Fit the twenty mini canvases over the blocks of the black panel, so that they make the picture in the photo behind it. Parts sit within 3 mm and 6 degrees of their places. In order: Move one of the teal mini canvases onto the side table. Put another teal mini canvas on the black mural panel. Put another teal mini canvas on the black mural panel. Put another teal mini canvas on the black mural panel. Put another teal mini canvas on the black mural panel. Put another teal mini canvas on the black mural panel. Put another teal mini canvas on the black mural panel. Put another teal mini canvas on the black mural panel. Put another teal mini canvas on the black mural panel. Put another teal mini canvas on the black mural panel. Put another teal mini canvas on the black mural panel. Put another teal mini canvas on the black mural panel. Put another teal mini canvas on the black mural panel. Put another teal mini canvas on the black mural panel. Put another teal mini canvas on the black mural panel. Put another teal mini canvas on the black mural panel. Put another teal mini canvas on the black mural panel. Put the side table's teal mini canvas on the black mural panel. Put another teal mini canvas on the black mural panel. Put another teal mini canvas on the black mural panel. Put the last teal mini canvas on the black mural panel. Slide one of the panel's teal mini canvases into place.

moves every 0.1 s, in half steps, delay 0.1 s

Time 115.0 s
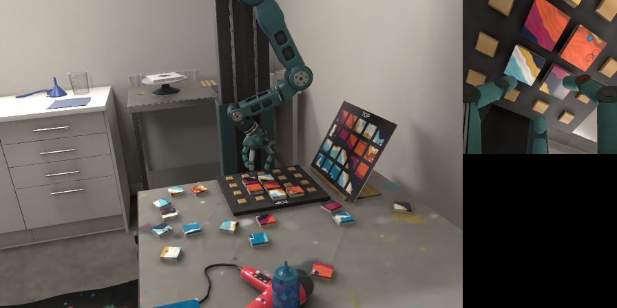C521 R515654605498600499404498472071t500456652i538522653m462522652e560565605

R379506506502424500500
R379506496503428496500
R379506486505430495500
R382506476503432496500
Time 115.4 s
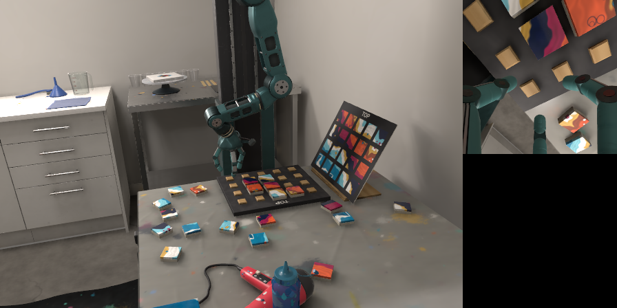C521 R490655606499600499432499427071t500456652i538522653m462522652e541572607

R384506468502434500500
R395504462500440500500
R410502461500446500500
R440502471500462502500
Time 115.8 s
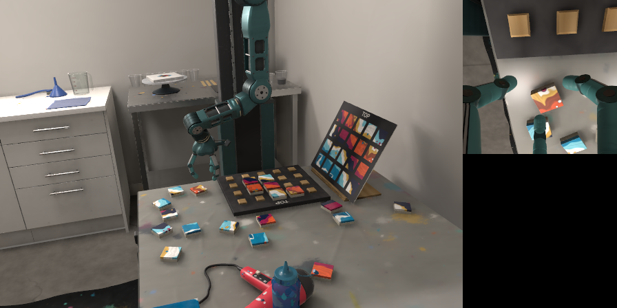C521 R467656599501600500471500404071t500456652i538522653m462522652e522575603

R466500484500480502500
R487500494
R496500497500498502500
hold
